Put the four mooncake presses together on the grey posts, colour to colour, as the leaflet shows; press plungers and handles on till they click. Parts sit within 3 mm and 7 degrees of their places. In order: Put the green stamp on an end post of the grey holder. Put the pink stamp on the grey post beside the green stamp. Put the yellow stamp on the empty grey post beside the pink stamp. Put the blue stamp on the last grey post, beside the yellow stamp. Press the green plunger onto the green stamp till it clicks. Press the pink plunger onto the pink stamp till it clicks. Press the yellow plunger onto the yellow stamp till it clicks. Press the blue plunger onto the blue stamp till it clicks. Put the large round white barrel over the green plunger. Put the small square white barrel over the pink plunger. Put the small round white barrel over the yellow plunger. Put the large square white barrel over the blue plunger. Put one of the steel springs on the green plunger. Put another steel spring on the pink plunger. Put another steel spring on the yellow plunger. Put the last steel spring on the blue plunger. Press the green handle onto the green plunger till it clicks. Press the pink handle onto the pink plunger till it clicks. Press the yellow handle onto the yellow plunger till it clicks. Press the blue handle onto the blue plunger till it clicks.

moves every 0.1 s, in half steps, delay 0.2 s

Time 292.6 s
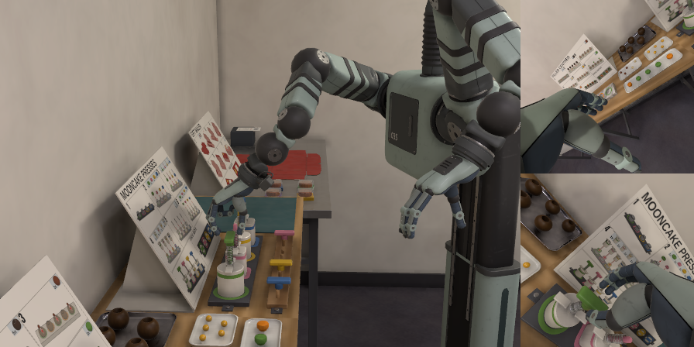C515 R481617575500600497401501515034t513516605i520563606m505563606r492533555e530537625 L567588490499600500597500524080t513510603i518411604m503411605r489410602e586497539

R526474557500530500500
R528488565501534502500e509472511
R529496570503538500500e517468505
R530502571502538499500e518470503
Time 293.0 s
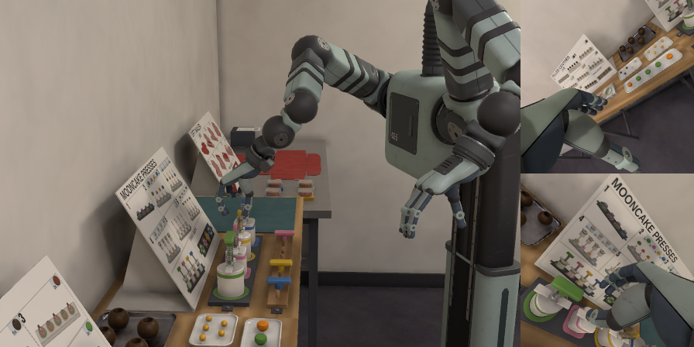C515 R485611585499600497406501535034t513516605i520563606m505563606r492533555e530530629 L567588490499600500597500524080t513510603i518411604m503411605r489410602e586497539

R531504570502538499500e511478507
R530512571502538499500e506484508
R530518571500538500500e501490507
R530526571500538500500e499494506
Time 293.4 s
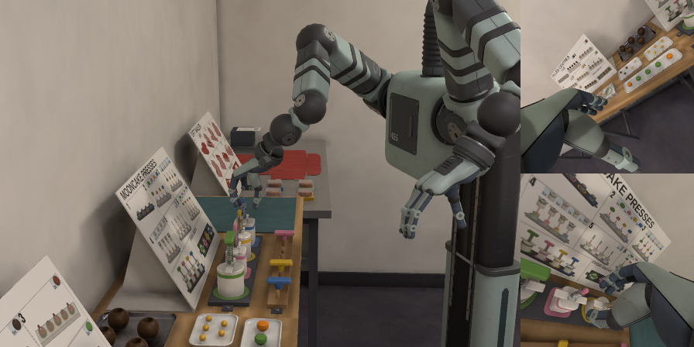C515 R491612599499600498419501559034t513516605i520563606m505563606r492533555e533524631 L567587490499600500597500524080t513510603i518411604m503411605r489410602e586497539

R531528570500538500500e495500507
R531532570502538499500
R531534570502538499500e483512511
R529536570502540499500e485510510
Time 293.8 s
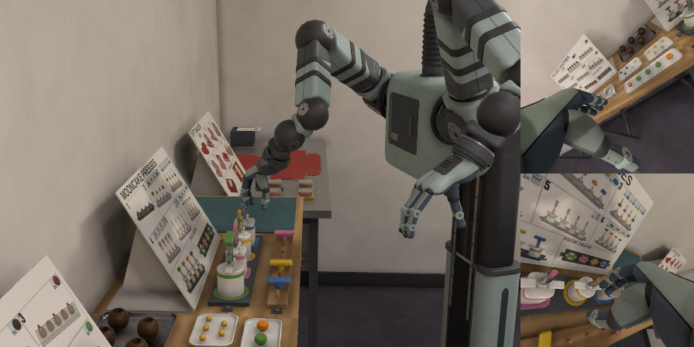C515 R497618613499600498438501578034t513516605i520563606m505563606r492533555e531524633 L567588490499600500597500524080t513510603i518411604m503411605r489410602e586497539

R529536570500538500500e481514515
R531540570500538500500
R531540570500538500500
R531542570502538499500
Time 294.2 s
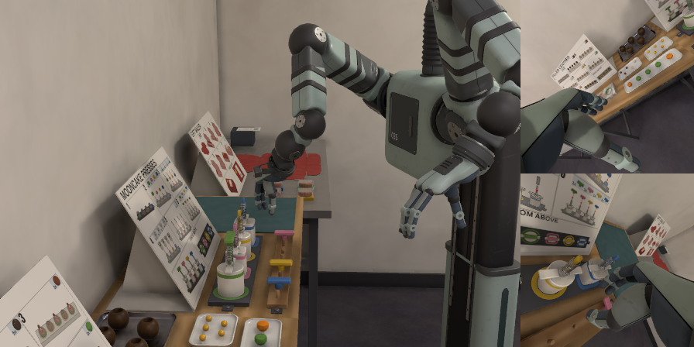C515 R503626627499600499462501592034t513516605i520563606m505563606r492533555e527526637 L567588490499600500597500524080t513510603i518411604m503411605r489410602e586497539

R530544568502538499500
R529544567500536500500
R526544564500534500500
R523538553500528500500
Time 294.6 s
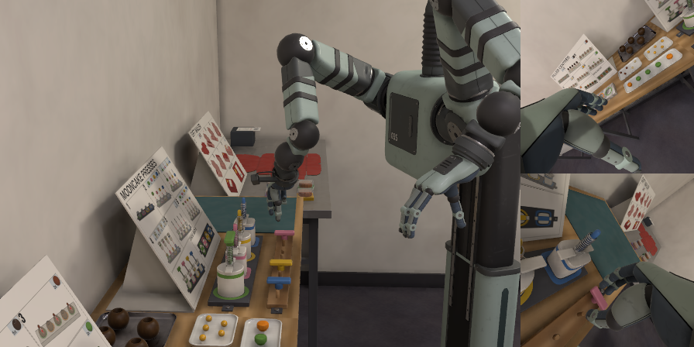C515 R509635641499600499488500599034t513516605i520563606m505563606r492533555e520533644 L567588490499600500597500524080t513510603i518411604m503411605r489410602e586497539

R521532545500524500500
R517524533500518500500
R511518522500512500500
R505510512
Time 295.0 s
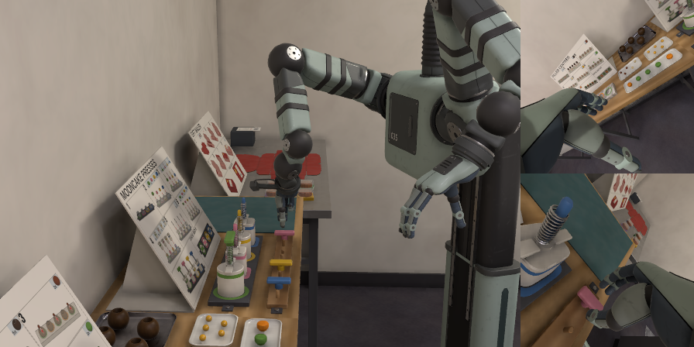C515 R513643651499600500507500600034t513516605i520563606m505563606r492533555e516538650 L567587490499600500597500524080t513510603i518411604m503411605r489410602e586497539

R502502506500502500500
hold
hold
R501514502
R500528500499500498500
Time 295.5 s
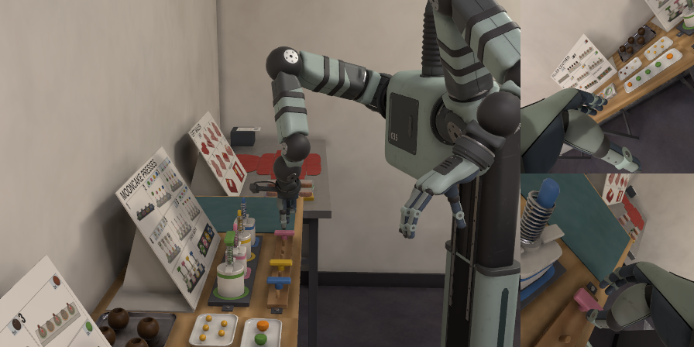C515 R513644652499600500509500600034t513516605i520563606m505563606r492533555e515539651 L567588490499600500597500524080t513510603i518411604m503411605r489410602e586497539

R503530500
R501524502
R503514503
hold
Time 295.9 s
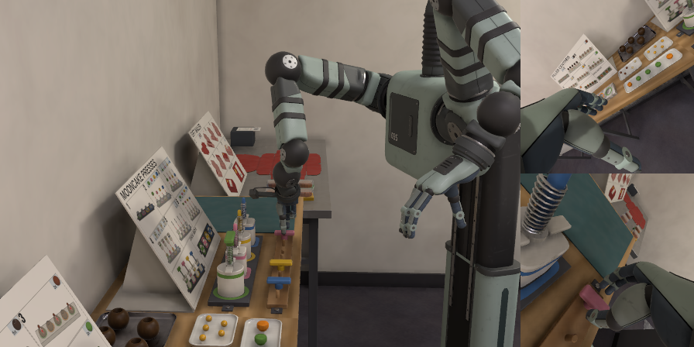C515 R513649652500600500509500600034t513516605i520563606m505563606r492533555e514544650 L567588490499600500597500524080t513510603i518411604m503411605r489410602e586497539

hold
Rt500502500i500498500m500498500
Rt500506500i500494500m500494500
hold
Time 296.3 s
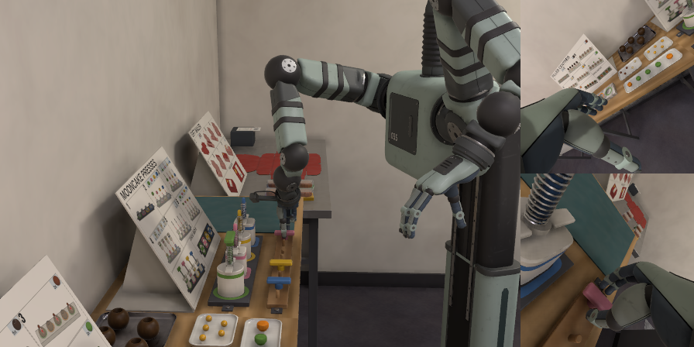C515 R513650652500600500509500600033t513517605i520562606m505562606r492533555e514545650 L567588490499600500597500524080t513510603i518411604m503411605r489410602e586497539

Rt500505500i500494500m500494500
Rt500505500i500494500m500494500
Rt500505500i500494500m500494500
Rt500505500i500494500m500494500
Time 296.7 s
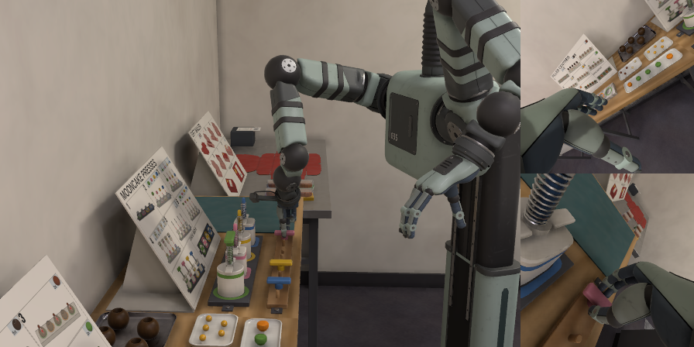C515 R513650652500600500509500600019t513523605i520555606m505555606r492533555e514545650 L567588490499600500597500524080t513510603i518411604m503411605r489410602e586497539

R501500502t500505499i500497499m500498499
Rt501512496i499495498m500496497r500501498
Rt502518494i498493497m500493496r500500497
R501496502t502518494i498492497m500492496
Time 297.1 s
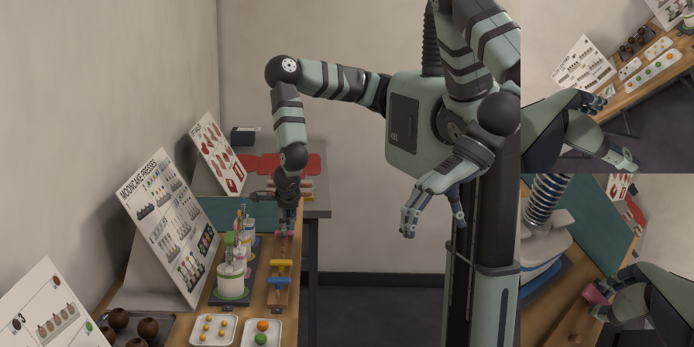C515 R513650652500600500509500600016t513524605i520553606m505553606r492534555e514545650 L567588490499600500597500524080t513510603i518411604m503411605r489410602e586497539

R500480500t502518494i499490497m500491496r500500498
R499462498498496501500r500500498
R495450491498490501500r500500498
R490444482500484500500r500500498
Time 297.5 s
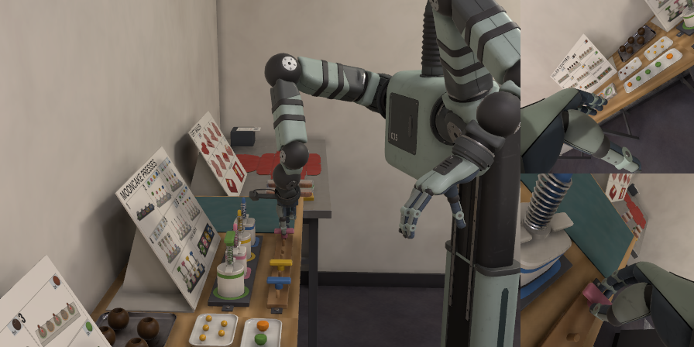C515 R513646651499600499508501600015t513525605i520552606m506553605r492534552e515541650 L567588490500600500597500524080t513510603i518411604m503411605r489410602e586497539

R484448471500474500500
R480452462500466500500r500500498
R476456458500462500500
R475458456500462500500e524472475
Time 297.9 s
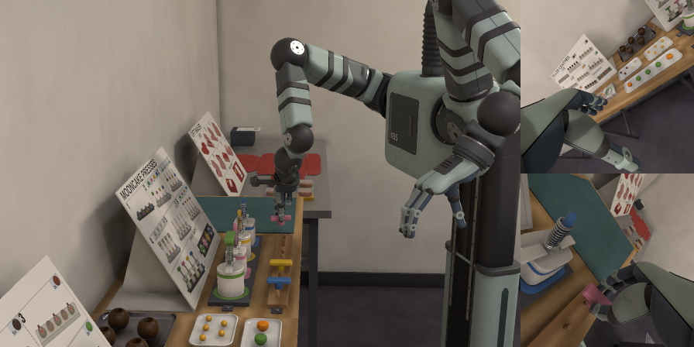C515 R509634644500600499487501599015t513525605i521552606m506553605r492534549e519532647 L567588490499600500597500524080t513510603i518411604m503411605r489410602e586497539

R475458456500460500500r500501499
R475460453500460500500
R473460455498460501500
R473462455498460501500
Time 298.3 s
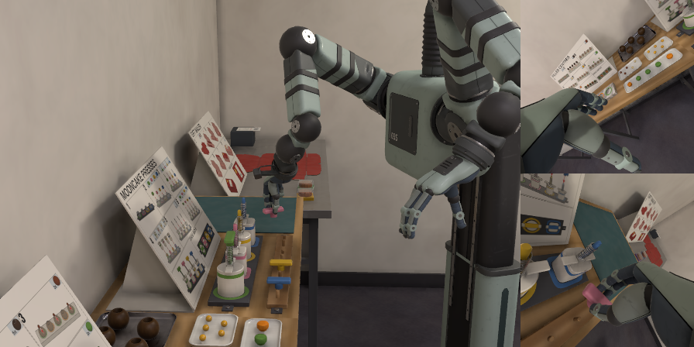C515 R504627635500600499463501593015t513525605i521552606m506553605r492535548e525525642 L567588490500600500597500524080t513510603i518411604m503411605r489410602e586497539

R475464456500460500500m499491497r500501499
R476466455500462500500
R476468455498462501500
R475472456498460501500
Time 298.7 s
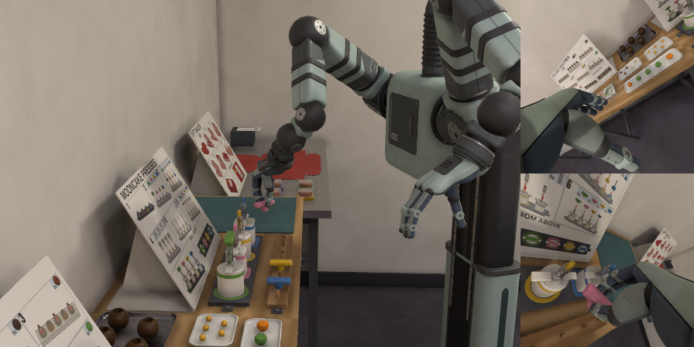C515 R499619625500600499438500579015t513525605i521552606m506553606r492536547e530520640 L567588490499600500597500524080t513510603i518411604m503411605r489410602e586497539

R475474456498460501500
R475478456500460500500
R475480456500460500500
R473482455498460501500
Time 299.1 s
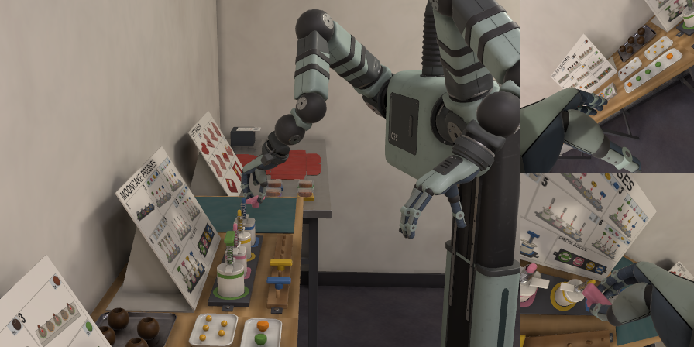C515 R493614614500600499416500555015t513525605i521552606m506553606r492536547e533516639 L567588490499600500597500524080t513510603i518411604m503411605r489410602e586497539

R473484455498460501500
R475486456500462500500
R477490459500464500500
R480494462498466501500
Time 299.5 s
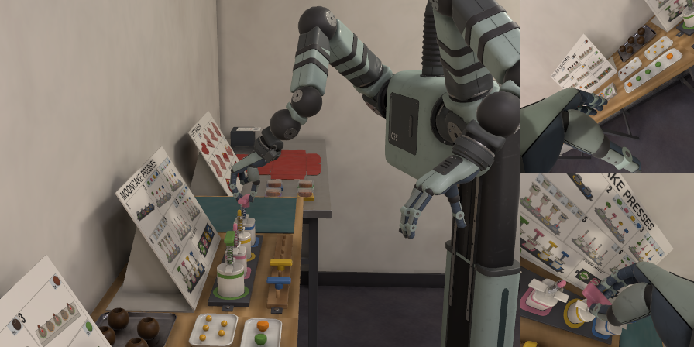C515 R488611606500600499405500532015t513525605i521552606m506553606r492536547e535515639 L567588490499600500597500524080t513510603i518411604m503411605r489410602e586497539

R484508471498472501500
R488520479498480501500
R491528486500486500500
R496528493500492500500
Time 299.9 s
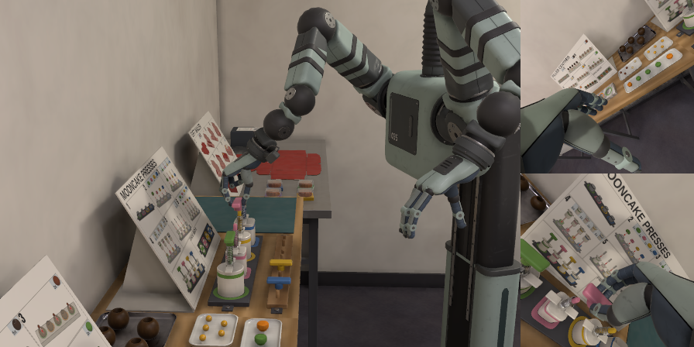C515 R483613598499600499401499511015t513525605i521552606m506553606r492536547e533517638 L567588490499600500597500524080t513510603i518411604m503411605r489410602e586497539

R500516497
Rt503518494r500501500
hold
hold
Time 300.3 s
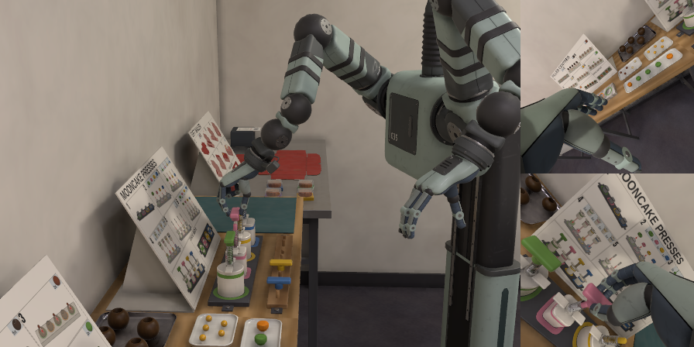C515 R483616597499600499400499509015t513525605i521552606m506553606r492536547e532520637 L567588490500600500597500524080t513510603i518411604m503411605r489410602e586497539

R499504506498500501500t503521492i497489496m499490495
R498510507497502503500t503526489i497486495m499487494
R499514506t503527488
R501514504i498485494
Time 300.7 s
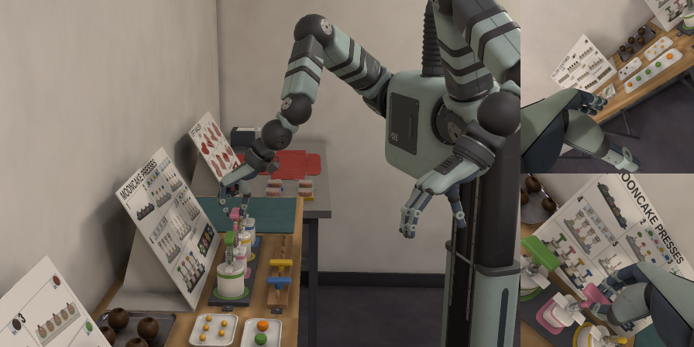C515 R483617598499600498400499509014t514525604i520553606m505552605r492537547e531520637 L567588490499600500597500524080t513510603i518411604m503411605r489410602e586497539

R503514503t503526489
R503514503
R503516503
R503518503
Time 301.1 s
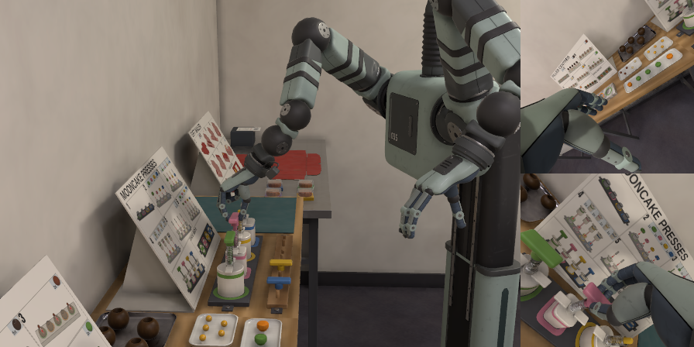C515 R483620598498600498400499510014t514526604i520552606m506552605r492537547e530522636 L567588490499600500597500524080t513510603i518411604m503411605r489410602e586497539

R501518502
R503522503
R503526503
R503528503t502527489i498486495
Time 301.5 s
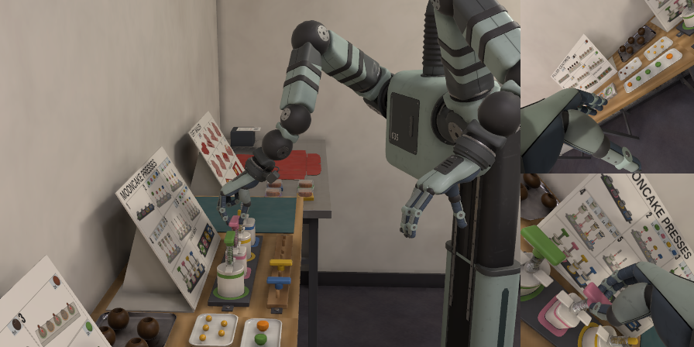C515 R483622598497600498401497510014t514525604i520552605m506551605r492537547e530524635 L568587490499600500597501524080t513510603i518411604m503411605r489410602e586497539

R503526503
hold
R505512503
R505502503
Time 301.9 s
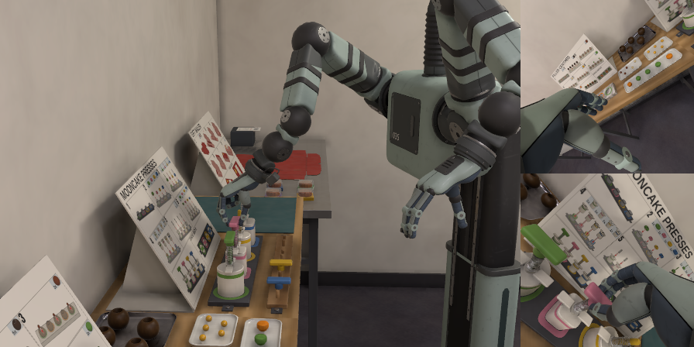C515 R482623598497600498401497510014t514524605i520551605m505551604r492537547e529525635 L568588490499600500597501524080t513510603i518411604m503411605r489410602e586497539

R503492503
R503484503
R505484503
hold
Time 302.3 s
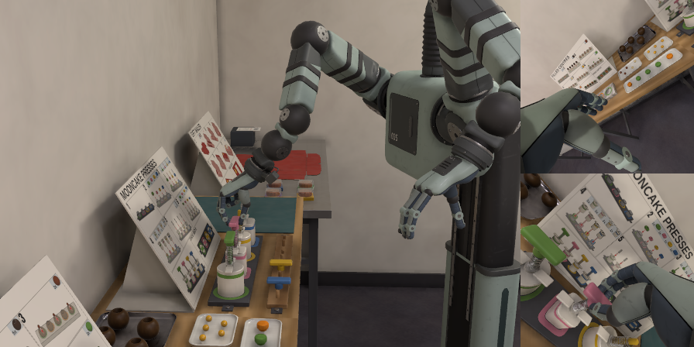C515 R482622598498600498401499510014t514525605i520552605m506551605r492537547e530523636 L567588490500600500597500524080t513510603i518411604m503411605r489410602e586497539

hold
R501496502
hold
hold
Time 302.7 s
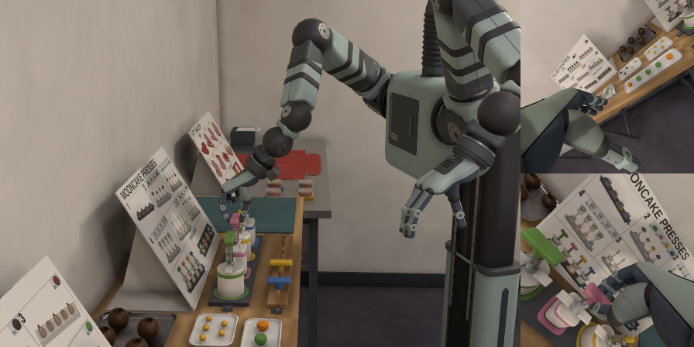C515 R483620598498600498401498510014t514525605i520552605m506551605r492537547e531522636 L567587490499600500597501524080t513510603i518411604m503411605r489410602e586497539

hold
R503506503t502526489i498487495
R501512502t501519494i498491497m499491496
R501510502t500507498i499497499m500497499
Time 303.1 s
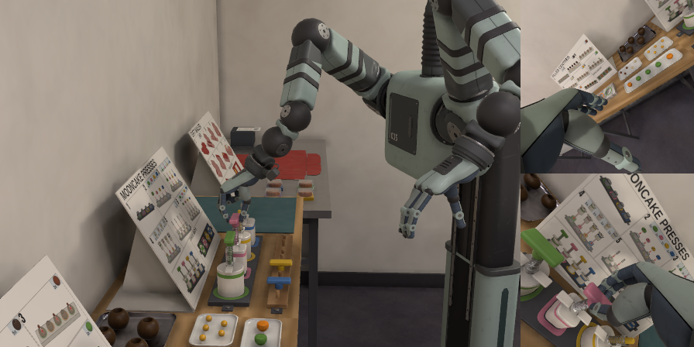C515 R483621598498600498401498510014t514525605i520552605m506551605r492537547e530522636 L567587490499600500597500524080t513510603i518411604m503411605r489410602e586497539

Rt500499500i500501500m500501500
hold
Ri500501500m500501500
Rt500500499i500501500m500501500
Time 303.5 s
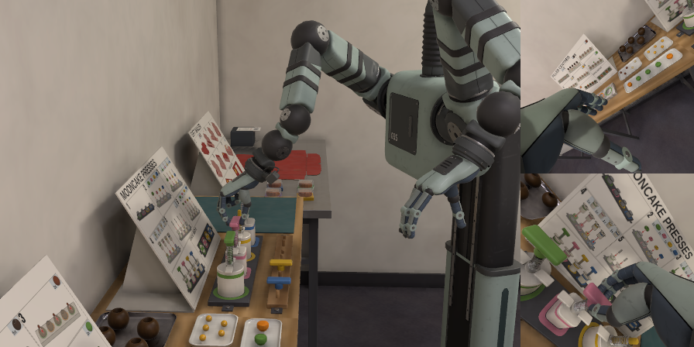C515 R483622598498600498401498510019t514522605i520554606m506553605r492537547e530523635 L567588490499600500597500524080t513510603i518411604m503411605r489410602e586497539

Rt500498500i500503500m500503500
Rt500494500i500507500m500507500r500499502
Rt499492500i500509500m500509500r500498505
Rt499495500i500506500r500498506
Rr500499505
Rr500499503
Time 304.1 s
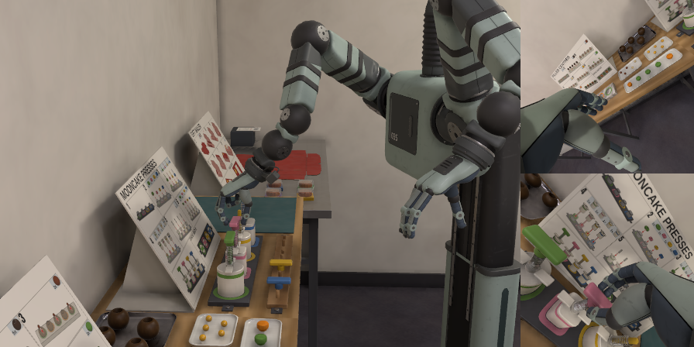C515 R483622598498600498401499510034t513516605i520562606m506562605r492535552e530523635 L567588490499600500597500524080t513510603i518411604m503411605r489410602e586497539

R503496503r500500502
R503482503
R503464503500496500500t500501500r500500501
R508452504500490500500
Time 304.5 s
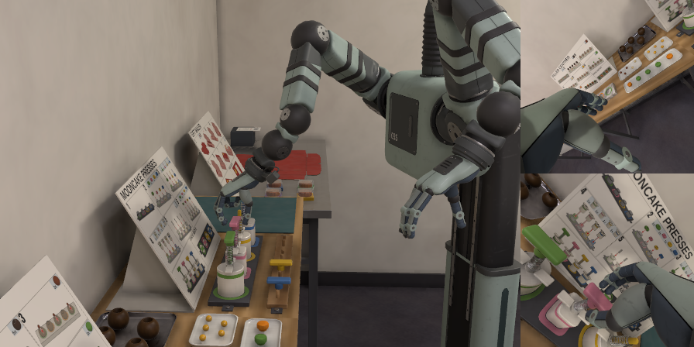C515 R483622598498600498401499510035t513515605i520563606m506563605r492534555e530523636 L567588490499600500597500524080t513510603i518411604m503411605r489410602e586497539

R511450504500484500500
R517460505500476500500e506470536
R519472505500470500500
R522480505500464500500
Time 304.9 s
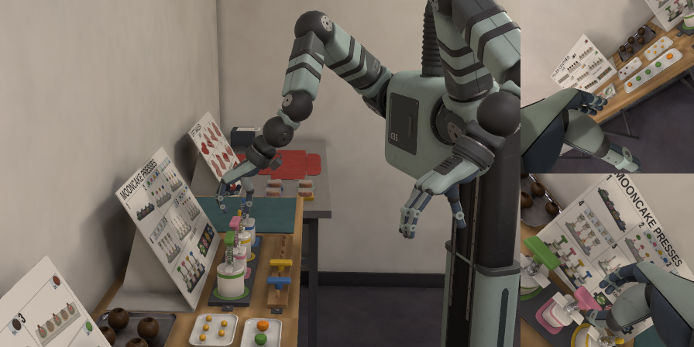C515 R484613598498600498400498501034t513516605i520563606m506563605r492534555e533515642 L567588490499600500597500524080t513510603i518411604m503411605r489410602e586497539

R523484507500462500500
R523488507500460500500
R525492505500460500500
R525494505500462500500
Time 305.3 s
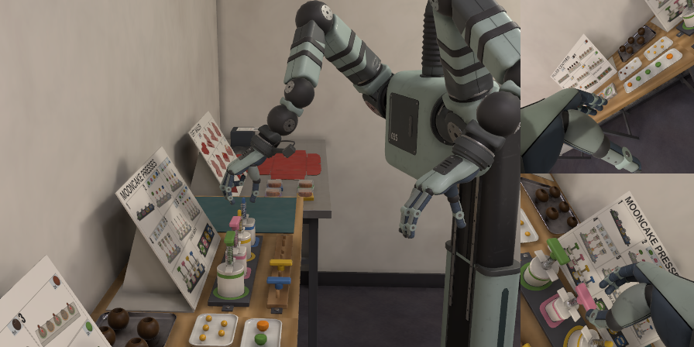C515 R489609599499600498403498476034t513516605i520563606m506563605r492534555e533511650 L567587490499600500597500524080t513510603i518411604m503411605r489410602e586497539

R526500507502462499500
R525510508500460497500
R523518507499460498500
R523530507500462500500
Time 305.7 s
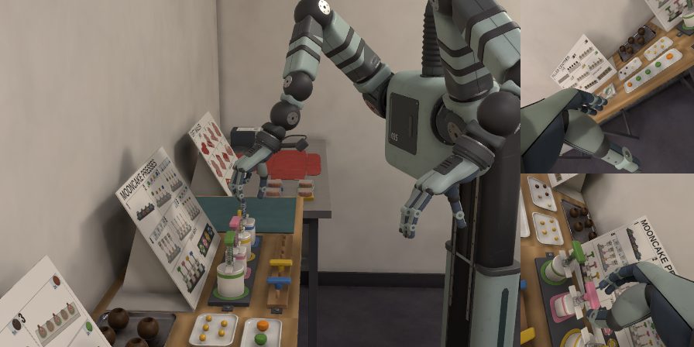C515 R494608599499600499414499450034t513516605i520563606m506563605r492534555e532510659 L567587490499600500597500524080t513510603i518411604m503411605r489410602e586497539

R525540505500462500500
R525544505500462500500
R523548507500460500500
R525550505500460500500
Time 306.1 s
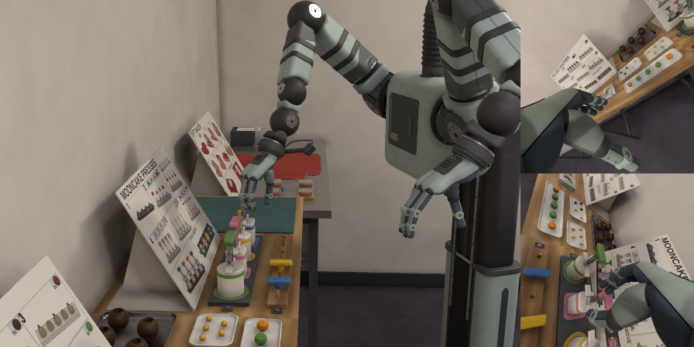C515 R498615600500600499431499428034t513516605i520563606m506563605r492534555e526515664 L567588490499600500597500524080t513510603i518411604m503411605r489410602e586497539

R525552505500462500500
R526554507500462500500
R523554507500460500500
R523556507500462500500
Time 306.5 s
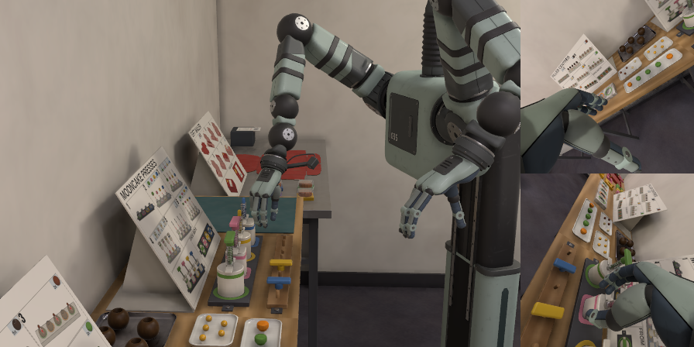C515 R504628601500600500457499410034t513516605i520563606m506563605r492534555e520523666 L567588490499600500597500524080t513510603i518411604m503411605r489410602e586497539

R522554505500464500500
R519548505500470500500
R517540505500474500500
R514530504500482500500
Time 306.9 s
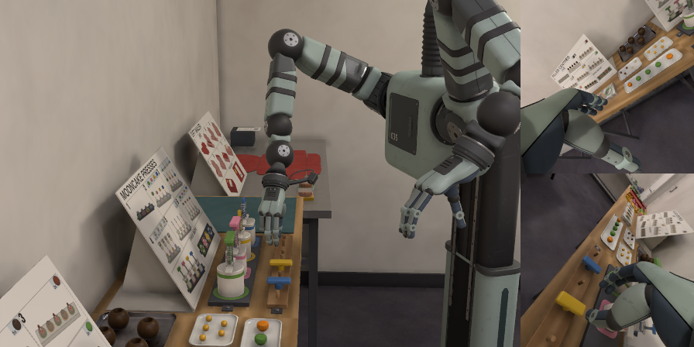C515 R507638602499600500479500402034t513516605i520563606m506563605r492534555e515533666 L567588490499600500597500524080t513510603i518411604m503411605r489410602e586497539

R508520504498488501500
R505510503
R503502503500498500500
hold
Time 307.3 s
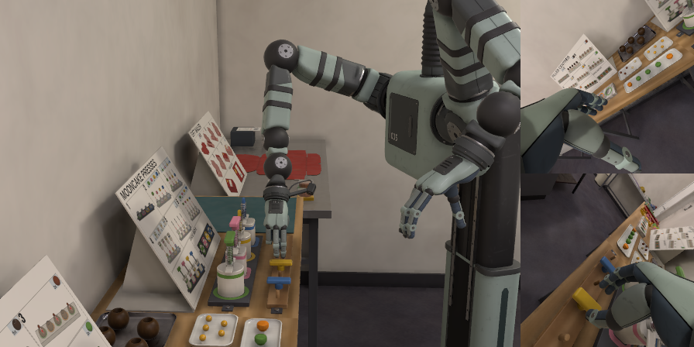C515 R509644602499600500491500400034t513516605i520563606m506563605r492534555e514537665 L567588490499600500597500524080t513510603i518411604m503411605r489410602e586497539

hold
R501514502499500498500
R501528502499498498500
R501532502
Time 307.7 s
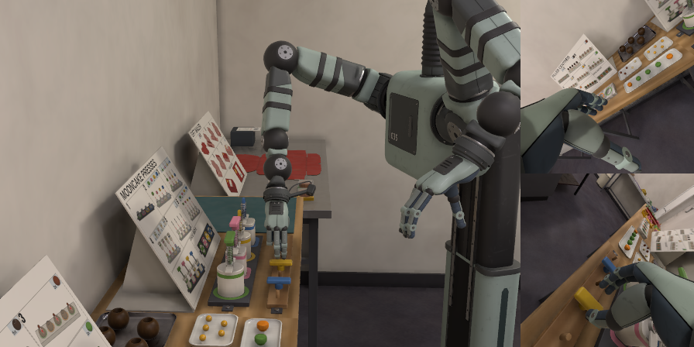C515 R509644602499600500491500400034t513516605i520563606m506563605r492534555e513538665 L567588490499600500597500524080t513510603i518411604m503411605r489410602e586497539

R501524502
R501512502
hold
hold
